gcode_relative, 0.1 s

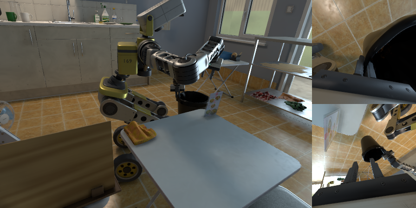R 356 -208 737, 17 48 -86, -85 51 12, 36. L 332 193 427, 11 -4 -99, 93 -35 12, 6. Base. Camera -95 -1146 1012, 17 89 -41, 99 -16 4

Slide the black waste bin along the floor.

T2 G91 G1 X0.0 Y0.0 Z0.0 A0.0 B0.0 C0.0 S0.4
M100 (base) -3.0 0.1 -0.7
